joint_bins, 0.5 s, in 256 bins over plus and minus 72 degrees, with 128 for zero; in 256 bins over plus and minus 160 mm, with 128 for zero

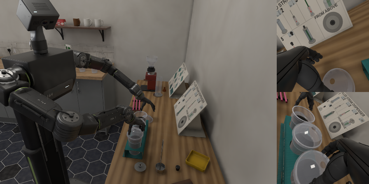R joints 68 4 -96 76 60 -42 22, 482 160 163, -6 2 -100, 50 87 -1, 71, tips 12 -4 105, 18 79 106, 3 80 105, -11 74 102, -23 76 91. L joints -6 70 -23 88 38 -29 63, 444 507 89, 9 -15 -98, -87 -50 0, 81, tips 12 12 102, 18 -90 104, 3 -91 105, -11 -91 102, -23 -89 85. Torso joints 928. Base. Camera 786 -600 808, -32 84 -43, 93 37 2

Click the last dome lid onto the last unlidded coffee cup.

128 128 128 128 128 128 128 170 128 129 128 128 127 128 128 127 128 128 128 128 128 127 128 128 128 128 128 128 128 128 255 128 128 128 128 128 128 128 128 128 128 128 128 128 128 128 128 128 128 128
